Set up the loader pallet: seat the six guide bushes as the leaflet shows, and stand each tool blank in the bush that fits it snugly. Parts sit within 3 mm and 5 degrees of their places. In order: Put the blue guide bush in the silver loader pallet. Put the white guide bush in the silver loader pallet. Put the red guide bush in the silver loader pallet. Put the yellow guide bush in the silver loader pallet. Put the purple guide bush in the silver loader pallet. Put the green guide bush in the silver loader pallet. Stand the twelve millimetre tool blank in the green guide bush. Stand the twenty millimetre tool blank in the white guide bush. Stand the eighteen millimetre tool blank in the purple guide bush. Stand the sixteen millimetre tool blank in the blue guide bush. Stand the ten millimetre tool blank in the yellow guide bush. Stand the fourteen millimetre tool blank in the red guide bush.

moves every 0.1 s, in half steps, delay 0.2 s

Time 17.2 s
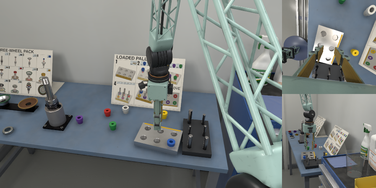C534 R510676452502600498517501598052e520481412

R429506591
R427508590
R427510588
R429512589
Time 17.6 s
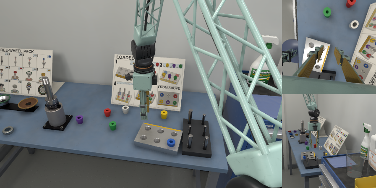C534 R493677473502600498517502598052e512490416

R429518589
R431522587
R437524578
R448528564
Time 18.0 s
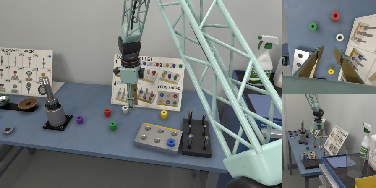C534 R480679489502600498517502598052e504502423

R465530545
R483528525
R494516511
hold
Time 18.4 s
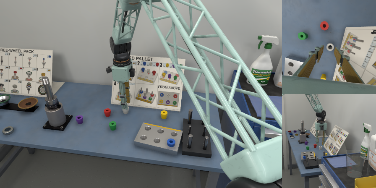C534 R471685499502600498517502599052e499513427

hold
hold
R500514500
R500526500
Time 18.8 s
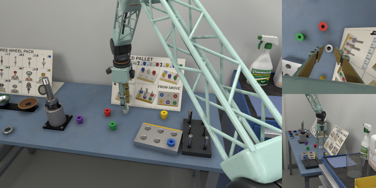C534 R471685499501600500517500599052e499512427

R500530500
R500520500500500500477
R500510500
hold
